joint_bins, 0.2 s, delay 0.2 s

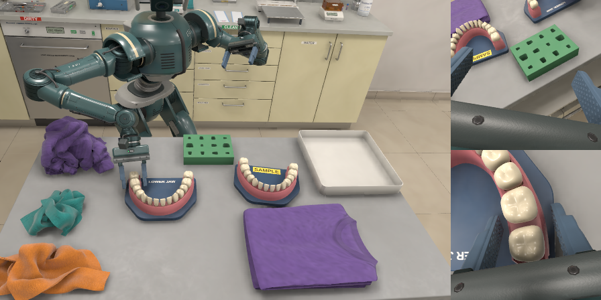R joints 74 95 -87 123 -132 66 77, 410 -485 46, 48 -35 -81, -59 -81 0, 54. L joints 52 45 -21 136 -92 73 -17, 372 73 276, 36 -82 -44, -90 -18 -39, 110. Torso joints 318. Base. Camera 1112 -986 870, -45 64 -62, 77 63 8

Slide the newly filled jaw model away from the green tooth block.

126 127 126 129 119 129 135 26 128 128 128 128 128 128 128 255 128 128 128 128
